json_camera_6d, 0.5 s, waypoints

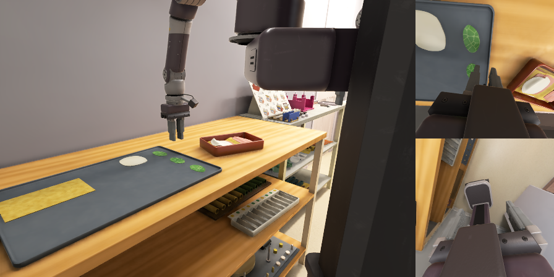R 444 -110 735, -2 96 28, 100 3 -5, 94. L -116 -7 917, 0 96 28, 76 -18 63, 24. Base. Camera 1195, 2 -96 -29
{"right": {"position": [0.444, -0.110, 0.735], "rotation": [0.053, -0.283, 0.958, 0.998, 0.029, -0.046], "gripper": 0.094}, "left": {"position": [-0.116, -0.007, 0.917], "rotation": [-0.655, -0.213, 0.725, 0.756, -0.182, 0.629], "gripper": 0.024}, "base": [0.000, 0.000, 0.000]}

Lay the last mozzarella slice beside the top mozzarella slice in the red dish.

{"right": {"position": [0.444, -0.110, 0.734], "rotation": [0.053, -0.284, 0.957, 0.998, 0.030, -0.046], "gripper": 0.094}, "left": {"position": [-0.244, 0.031, 0.863], "rotation": [-0.740, -0.198, 0.642, 0.672, -0.203, 0.712], "gripper": 0.032}, "base": [0.000, 0.000, 0.000]}
